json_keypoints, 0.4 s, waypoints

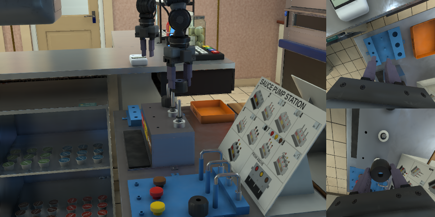R 462 -89 253, 0 0 -100, 92 38 0, 51. L 416 384 275, 0 0 -100, 86 -51 0, 26. Base. Camera 217 -1286 561, 15 94 -31, 99 -16 -2
{"right": {"points": [462.3, -88.5, 373.0, 429.3, -102.4, 253.1, 494.5, -75.6, 252.8]}, "left": {"points": [415.8, 384.0, 395.1, 435.4, 372.8, 275.1, 396.1, 395.9, 275.2]}, "base": [0.0, 0.0, 0.000]}

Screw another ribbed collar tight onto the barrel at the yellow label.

{"right": {"points": [468.8, -16.9, 372.2, 447.6, -42.5, 252.2, 489.0, 9.8, 252.3]}, "left": {"points": [415.8, 384.2, 395.2, 435.4, 372.9, 275.2, 396.1, 395.9, 275.2]}}
